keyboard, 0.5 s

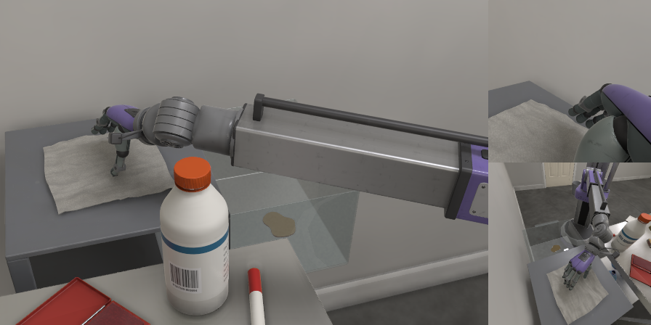R -247 682 957, -44 89 14, -43 -35 83, 84, tips 15 -2 122, 21 97 121, 4 97 123, -12 98 120, -28 96 101. Camera 942, 1 60 80, 100 -1 0

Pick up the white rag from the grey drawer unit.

> d2 f9 l1 x1
